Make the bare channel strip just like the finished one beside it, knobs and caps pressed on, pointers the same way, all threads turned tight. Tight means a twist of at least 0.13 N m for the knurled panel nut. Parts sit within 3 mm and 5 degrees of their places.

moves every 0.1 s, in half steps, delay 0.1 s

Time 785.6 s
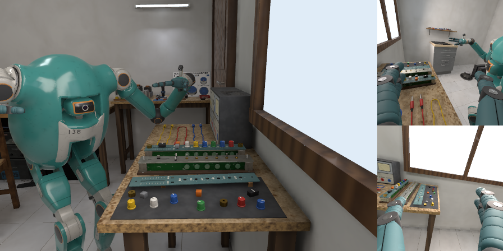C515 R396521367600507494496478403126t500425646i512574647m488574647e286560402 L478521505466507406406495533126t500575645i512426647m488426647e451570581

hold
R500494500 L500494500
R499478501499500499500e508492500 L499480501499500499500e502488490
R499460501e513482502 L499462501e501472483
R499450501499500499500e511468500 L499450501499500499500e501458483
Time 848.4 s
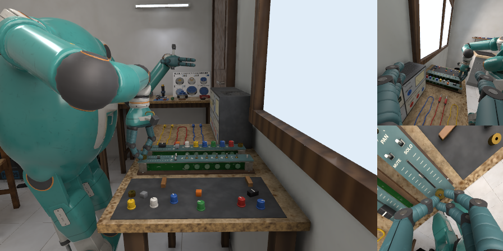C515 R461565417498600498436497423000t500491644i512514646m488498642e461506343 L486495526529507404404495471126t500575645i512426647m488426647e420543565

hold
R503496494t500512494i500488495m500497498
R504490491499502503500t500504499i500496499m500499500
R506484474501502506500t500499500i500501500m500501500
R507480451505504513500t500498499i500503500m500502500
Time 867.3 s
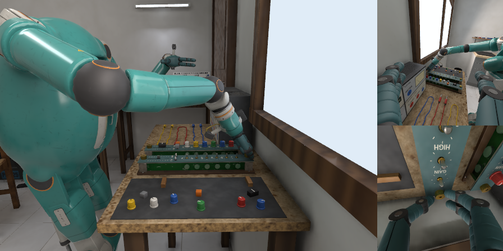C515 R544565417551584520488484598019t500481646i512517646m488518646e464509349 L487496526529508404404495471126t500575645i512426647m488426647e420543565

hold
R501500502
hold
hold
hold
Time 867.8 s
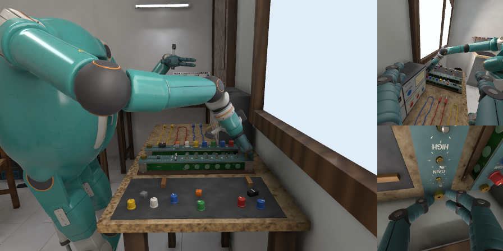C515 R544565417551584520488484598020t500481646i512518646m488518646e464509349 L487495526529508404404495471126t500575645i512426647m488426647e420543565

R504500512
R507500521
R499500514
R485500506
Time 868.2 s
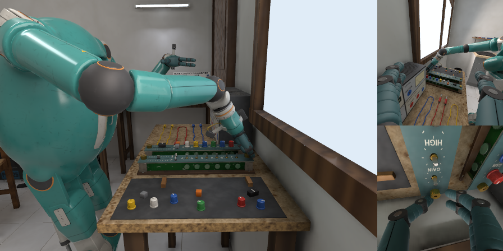C515 R545565419551584520488484598022t500478646i512518646m488518646e465509351 L487495526529508404404495471126t500575645i512426647m488426647e420543565

R476502502t500504499
R472502504t500505498
R473502510t500506498
R479502511t500507497
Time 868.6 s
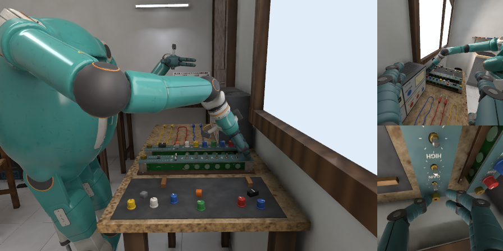C515 R540565419551584520488484598023t500477646i512518646m488518646e463510349 L487496526529508404404495471126t500575645i512426647m488426647e420543565

R502502487t500507498
R525500462t500507498
R531498465
R525500487t500499500
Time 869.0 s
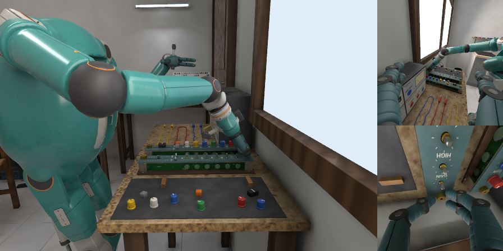C515 R542565415551584520488484598017t500484644i512518646m488518646e462510348 L487495526529507405404495471126t500575645i512426647m488426647e420543565

R524500498t500497501
R526500497e511492512
R525502491t500498501i500495499
R519502492i500494499
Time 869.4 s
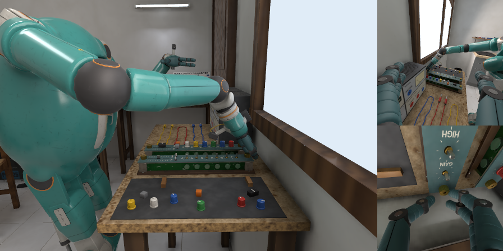C515 R548564415551584521487483598021t500482645i512522647m488518646e465508350 L487495526529507405404495471126t500575645i512426647m488426647e420543565

R494502519i500494499
R474500544i500495499
R469500535
R473500510i500501500
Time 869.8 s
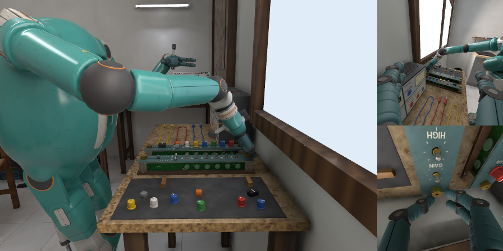C515 R545564420551583520488484598021t500479646i512516646m488518646e465509352 L487496526529508404404495471126t500575645i512426647m488426647e420543565

R473502501
R472502504t500504499
R473502510
R480502509t500507498
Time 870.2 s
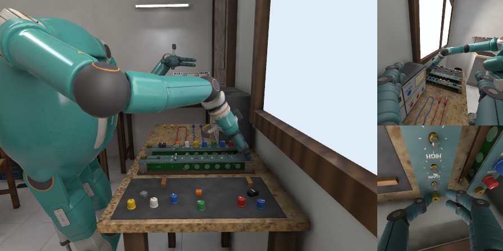C515 R540564419551583520488484598024t500476646i512518647m488518646e463510349 L487496526529508404404495471126t500575645i512426647m488426647e420543565

R501502486
R525500462t500507498
R532498467e502486495
R527500488t500499500e509488504
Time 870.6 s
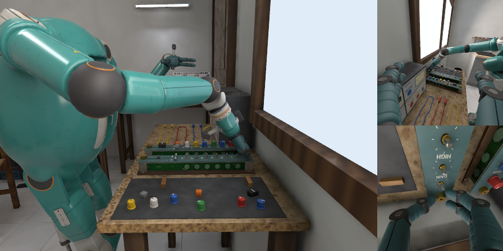C515 R543565415551584521487483598017t500484644i512518647m488518646e463509347 L487495526529508405404495471126t500575645i512426647m488426647e420543565

R524500498t500497501
R526500497
R525498491i500496499
R518500491i500494499
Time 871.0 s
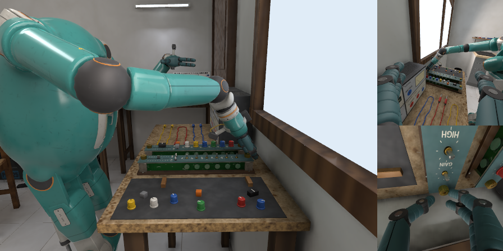C515 R548565415551584521487483598021t500481645i512522647m488518646e465508350 L487495526529507405404495471126t500575645i512426647m488426647e420543565

R496502518
R474502544i500494498
R469500535i500497499
R474500512i500501500
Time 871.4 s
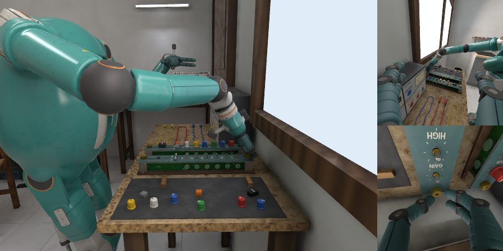C515 R545564420551583520488484598021t500479646i512516646m488518646e465509351 L487496526529508404404495471126t500575645i512426647m488426647e420543565

R473502501
R470502503t500504499
R473502510t500506498
R481502510
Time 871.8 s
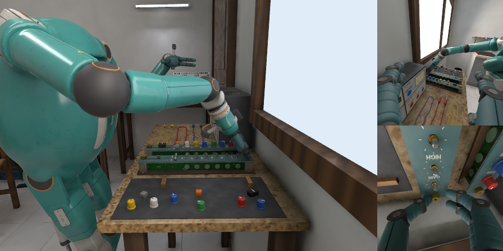C515 R540564419551584520488484598024t500477646i512518646m488518646e463510349 L487495526529508404404495471126t500575645i512426647m488426647e420543565

R504502486t500507498
R527500461t500506498
R533498464t500504499
R526500486t500499500
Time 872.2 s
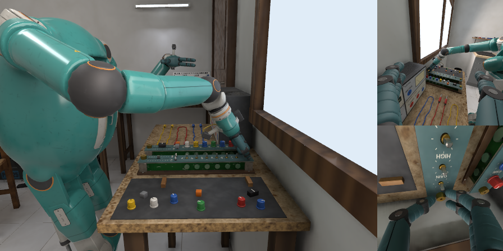C515 R542565415551584520488484598017t500483644i512518646m488518646e463509347 L487495526529507405404495471126t500575645i512426647m488426647e420543565

R524500498t500497501e511492512
R526500497
R525500491i500495499
R519502492i500494499
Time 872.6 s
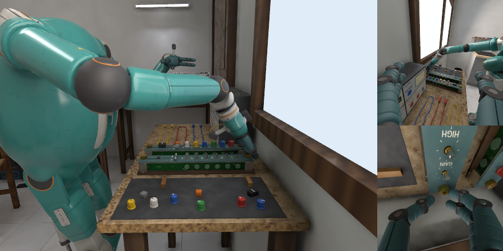C515 R548565415551584521487483598022t500481645i512522647m488518646e465508350 L487496526529508405404495471126t500575645i512426647m488426647e420543565

R496500518
R474500544i500494498
R469500535i500497499
R474500512i500501500
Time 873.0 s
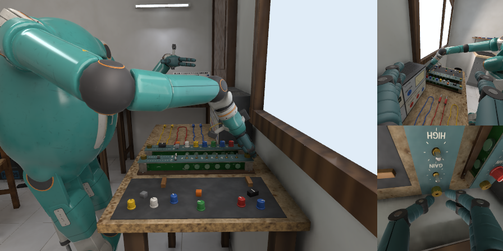C515 R545565420551584521487484598020t500480645i512516646m488518646e465509351 L487496526529508404404495471126t500575645i512426647m488426647e420543565

R473502501
R471504502t500504499
R473502510t500506499
R480502509t500507498
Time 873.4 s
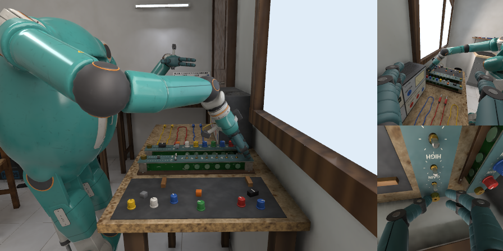C515 R540564420551583520488484598024t500477646i512518646m488518646e463510349 L487495526529508404404495471126t500575645i512426647m488426647e420543565

R503502485t500507498
R527500461t500506498
R532498467e502486495
R527500488t500499500e509488504
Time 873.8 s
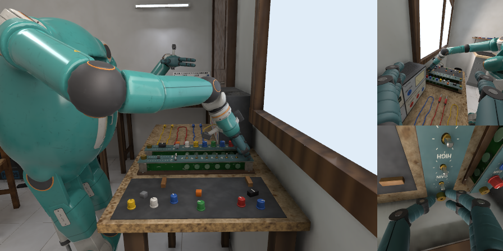C515 R543565415551584521487483598017t500484644i512518646m488518646e463509347 L487495526529508405404495471126t500575645i512426647m488426647e420543565

R524500498t500497501
R526500497
R525498491
R517500489i500494499
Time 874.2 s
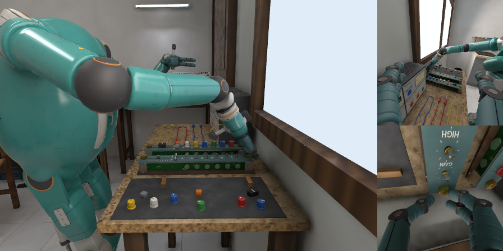C515 R548565415551584521487483598022t500481645i512522647m488518646e465508350 L487495526529507405404495471126t500575645i512426647m488426647e420543565

R489502506i500494499
R466502525i500494498
R468502522i500494498
Ri500496499
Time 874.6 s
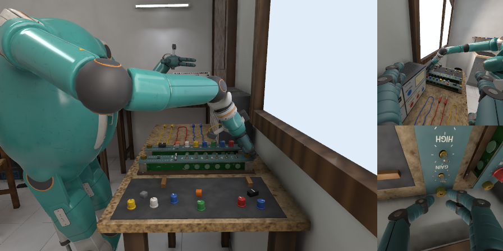C515 R544565417551584520488484598019t500481645i512516646m488518646e464509349 L487496526529508404404495471126t500575645i512426647m488426647e420543565

Ri500501500
Ri500503501
R501500502
R504500512
R509500520
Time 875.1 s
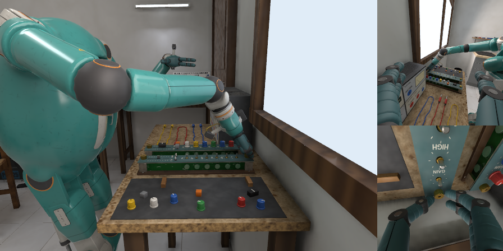C515 R544565417551584520488484598020t500481645i512518646m488518646e464509349 L487495526529508404404495471126t500575645i512426647m488426647e420543565

R499500514
R485500506
R476502502t500504499
R471502502
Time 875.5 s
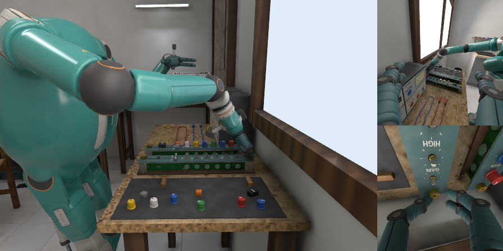C515 R543564419551584520488484598024t500477646i512518647m488518646e464509350 L487496526529508404404495471126t500575645i512426647m488426647e420543565

R471502509t500506499
R481502510t500507498
R504502486t500507498
R525500462t500507498
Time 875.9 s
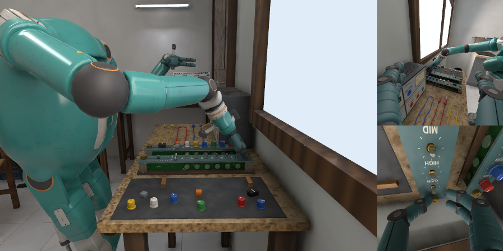C515 R539565420551584520488484598021t500479646i512518647m488518646e463510348 L487496526529508404404495471126t500575645i512426647m488426647e420543565

R532498467
R526500486t500499500e507490505
R524500498t500497501
R526500497i500497499
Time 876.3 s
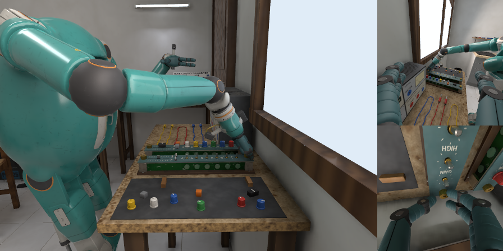C515 R544565415550584521487483598019t500484644i512522647m488518646e464508349 L486495526529507405404495471126t500575645i512426647m488426647e420543565

R523502492t500498501i500495499
R516502491i500494498
R494500519i500494498
R474500544i500493498
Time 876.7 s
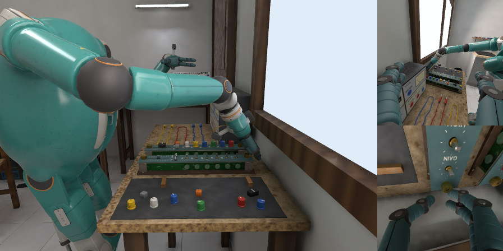C515 R549565414551584520488483598021t500481645i512521647m488518646e465508351 L487496526529508404404495471126t500575645i512426647m488426647e420543565

R469500535i500496499
R474500512i500501501
R473502501
R470504503
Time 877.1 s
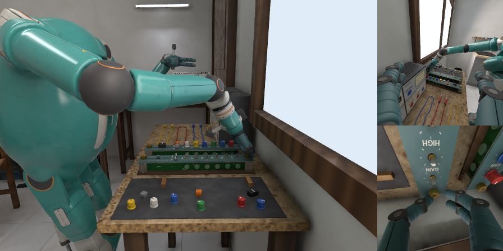C515 R543564419551583520488484598023t500477647i512516646m488518646e464509350 L487496526529508404404495471126t500575645i512426647m488426647e420543565

R473502510t500505498
R481502510t500506498i500501500
R504502486t500507498
R525500462t500506498e495486487
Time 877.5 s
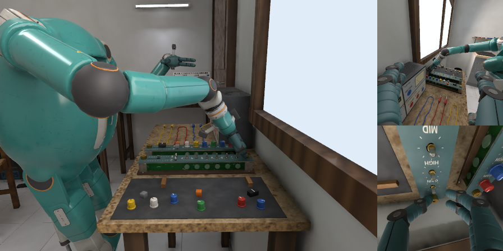C515 R539565420551584520488484598022t500479646i512518647m488518646e463510348 L487496526529508404404495471126t500575645i512426647m488426647e420543565

R531500465t500504499e501484493
R526500486t500499500
R524500498t500498501
R526498497t500497501i500497500
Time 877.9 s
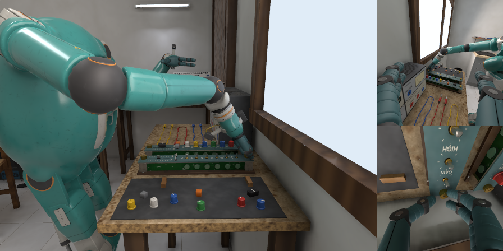C515 R544565415550584521487483598019t500483644i512522647m488518646e464508348 L486495526529508405404495471126t500575645i512426647m488426647e420543565

R525500491i500495499
R517502493i500494498
R494502519i500493498
R474500544
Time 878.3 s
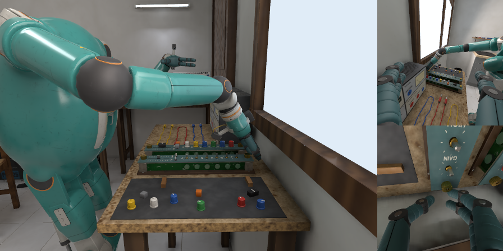C515 R548565414551584521488483598021t500481645i512520647m488518646e465508351 L487496526529508404404495471126t500575645i512426647m488426647e420543565

R469500535
R474500512i500501500
R475502500i500502501
R471504502t500504499
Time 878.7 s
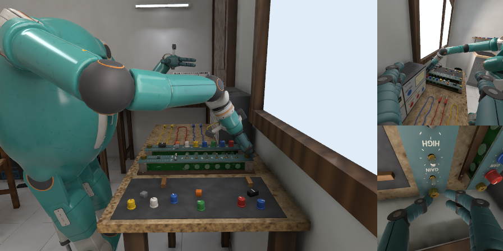C515 R543564419551583520488484598023t500477646i512516646m488518646e464509350 L487495526529508404404495471126t500575645i512426647m488426647e420543565

R473502510t500506498
R481502510
R504502486t500507498
R526500461t500506499
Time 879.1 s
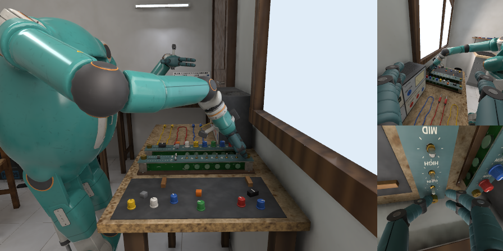C515 R539565420551584520488484598022t500478646i512518647m488518646e463510349 L487496526529508404404495471126t500575645i512426647m488426647e420543565

R533498464e501486493
R526500486t500499501e507490505
R524500498t500497501e510496510
R526498497e509498513
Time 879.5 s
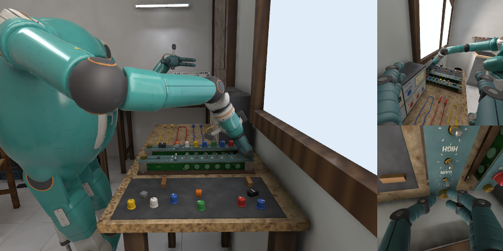C515 R544565415550584521487483598019t500483645i512522647m488518646e464508348 L486495526529507405404495471126t500575645i512426647m488426647e420543565

R523502492i500495499e507498510
R519500492i500494498
R494504519i500494498
R474500544i500494498
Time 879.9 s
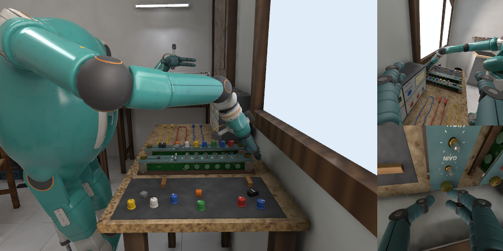C515 R549565414551584520488483598021t500481646i512520647m488518646e465508351 L487496526529508404404495471126t500575645i512426647m488426647e420543565

R469500535
R476498511i500501500
R473502501i500502501
R471502502t500504499
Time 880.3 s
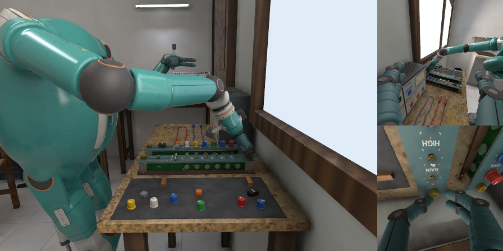C515 R543564419551583520488484598023t500477647i512516646m488518646e464509350 L487496526529508404404495471126t500575645i512426647m488426647e420543565

R471502509t500506498
R481502510t500507498i500501500
R504502486t500507498
R528500460
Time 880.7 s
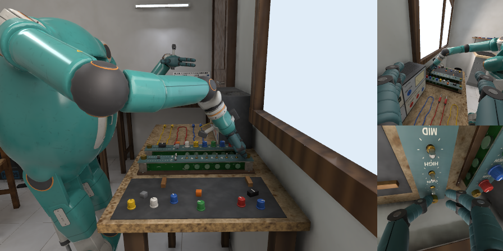C515 R539565420551584520488484598021t500479646i512518647m488518646e463509349 L486496526529508404404495471126t500575645i512426647m488426647e420543565

R533498464
R526500486t500499500
R524500498t500498501
R526500497t500497501i500497500e511492512
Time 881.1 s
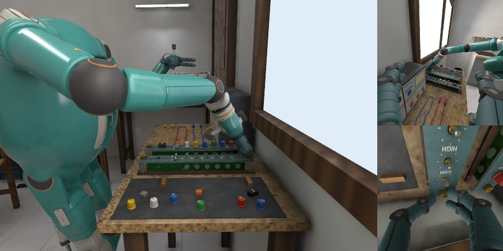C515 R544565415550584521487483598019t500483645i512522647m488518646e464508349 L486495526529508405404495471126t500575645i512426647m488426647e420543565

R525500491i500495499
R516502491i500494499
R489502508i500493499
R465500523
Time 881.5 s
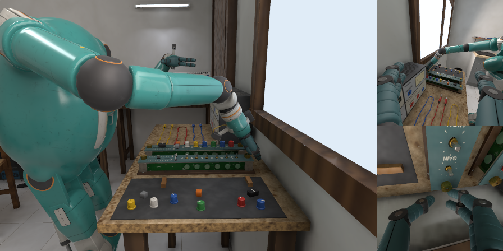C515 R548565414551584521488483598021t500481645i512521647m488518646e465507350 L487496526529508404404495471126t500575645i512426647m488426647e420543565

R468502520i500495498
Ri500497499
Ri500501500
Ri500502501
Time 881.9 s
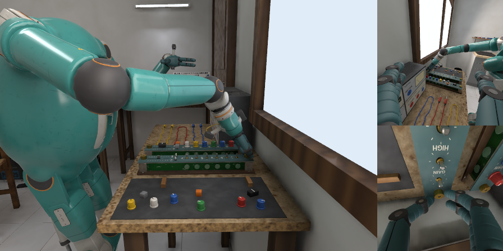C515 R543565417551584520488484598019t500481645i512515646m488518646e464508349 L487495526529508404404495471126t500575645i512426647m488426647e420543565

Rt500501500i500501500
R501498502m500499500
R501496502501496502500
R502498499502472508500
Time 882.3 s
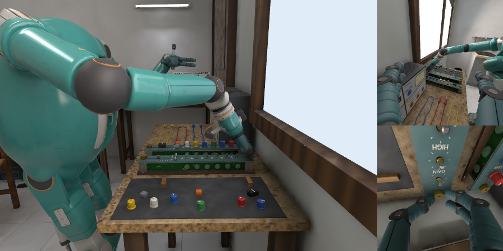C515 R544564418550584521486483598018t500482645i512517646m488517646e464508349 L487495526529508404404495471126t500575645i512426647m488426647e420543565

R504500495504448516500
R504502495507438517500
R505502497508438514500
R502502499507458508500
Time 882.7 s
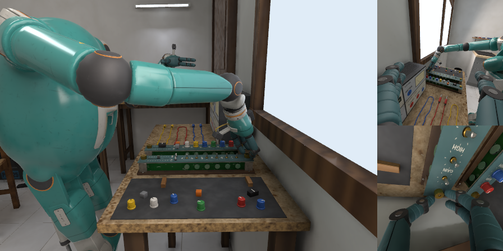C515 R544565417531587539455477586017t500482645i512517646m488517646e465505349 L487495526529508405404495471126t500575645i512426647m488426647e420543565

hold
hold
hold
R498506501t500504500i500496500m500496500
R499510498499498503500
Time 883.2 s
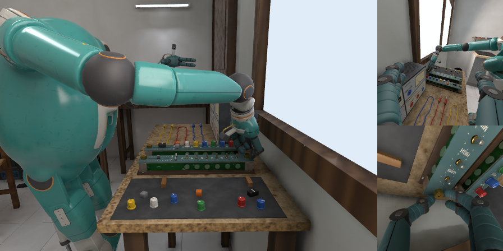C515 R544565417523586544445474579017t500482645i512516646m488517646e467506352 L487496526529508404404495471126t500575645i512426647m488426647e420543565

R499510498t500504500m500495500
R496510502t500498500i500501500m500495500
R496510502t500497501m500495500
R496510502500504500500m500495500
